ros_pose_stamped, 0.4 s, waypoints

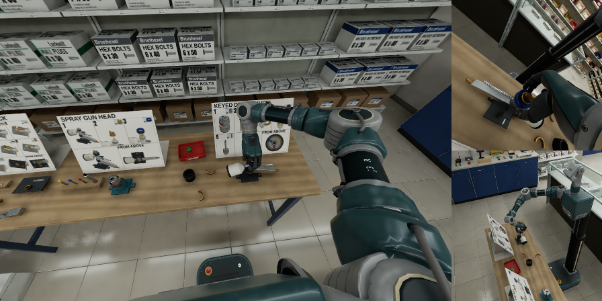R 486 -185 148, 0 0 -100, -100 -3 0, 47, tips 15 16 124, 24 78 125, 6 78 125, -10 40 66, -21 39 60. Base. Head -8 52. Camera 129 -14 707, 61 -8 -79, -14 -99 0
pose: {position: {x: 0.4863, y: -0.1847, z: 0.1477}, orientation: {x: 0.716, y: -0.698, z: -0.002, w: 0.000}}
gripper: {position: 0.0474}
thumb: {thumb_x: 0.0150, thumb_y: 0.0155, thumb_z: 0.1243}
index: {index_x: 0.0238, index_y: 0.0776, index_z: 0.1255}
middle: {middle_x: 0.0059, middle_y: 0.0783, middle_z: 0.1253}
ring: {ring_x: -0.0098, ring_y: 0.0398, ring_z: 0.0661}
little: {little_x: -0.0210, little_y: 0.0388, little_z: 0.0595}
base: {forward: 0.0000, left: 0.0000, turn_left: 0.000}
head: {pan: -0.140, tilt: 0.908}

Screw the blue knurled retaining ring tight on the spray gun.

pose: {position: {x: 0.4865, y: -0.1849, z: 0.1482}, orientation: {x: 0.706, y: -0.708, z: 0.000, w: 0.000}}
gripper: {position: 0.0229}
thumb: {thumb_x: 0.0187, thumb_y: 0.0554, thumb_z: 0.1115}
index: {index_x: 0.0220, index_y: 0.0575, index_z: 0.1206}
middle: {middle_x: 0.0060, middle_y: 0.0595, middle_z: 0.1192}
ring: {ring_x: -0.0099, ring_y: 0.0403, ring_z: 0.0636}
little: {little_x: -0.0210, little_y: 0.0393, little_z: 0.0570}
base: {forward: -0.0004, left: -0.0007, turn_left: 0.000}
